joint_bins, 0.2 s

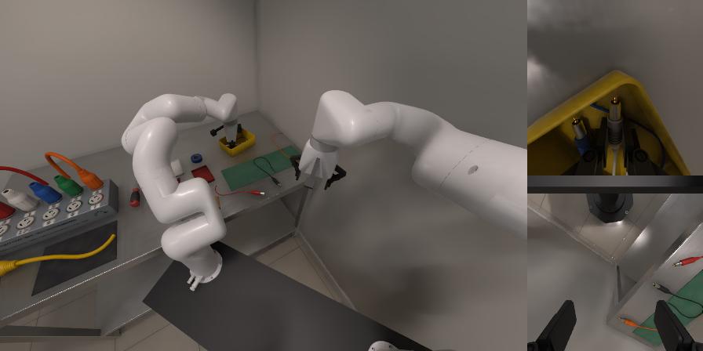R joints 45 5 4 96 0 79 -130, 388 52 208, 0 0 -100, 0 100 0, 89. L joints -53 36 43 92 -35 60 129, 632 552 31, 5 12 -99, 79 60 12, 16. Camera -30 34 652, 61 29 -74, 43 -90 0

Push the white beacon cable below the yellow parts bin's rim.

128 128 128 128 128 128 128 255 128 128 128 128 128 128 128 91
